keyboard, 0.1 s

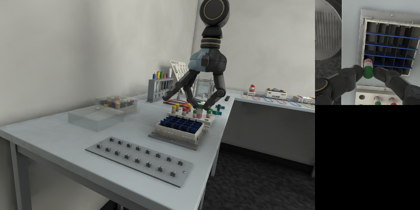R 159 118 569, 1 100 1, -92 0 39, 15, tips 0 -19 175, 30 118 163, 0 19 176, -30 127 155. Camera 235, 2 23 97, 100 -9 0

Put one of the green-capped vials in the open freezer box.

> a2 f5 s3 x15
